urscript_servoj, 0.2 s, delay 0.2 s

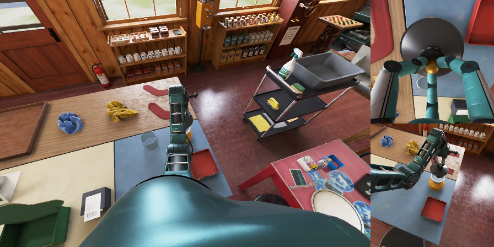R joints 15 37 83 -7 -81 -171, 604 -157 1078, 0 0 -100, -90 44 0, 18, tips 0 -18 151, 15 9 151, -15 9 151. Torso joints 825. Camera 98 -22 1710, 55 -18 -81, -31 -95 0
servoj([0.2654, 0.6449, 1.4492, -0.1246, -1.4052, -2.9796])
rq_move(223)
set_thumb([0.000, -0.018, 0.151])
set_index([0.015, 0.009, 0.151])
set_middle([-0.015, 0.009, 0.151])
set_torso([0.825])

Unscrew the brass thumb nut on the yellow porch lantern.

servoj([0.2568, 0.6506, 1.4466, -0.1693, -1.4166, -2.9175])
rq_move(245)
set_thumb([0.000, -0.017, 0.150])
set_index([0.014, 0.008, 0.150])
set_middle([-0.014, 0.008, 0.150])
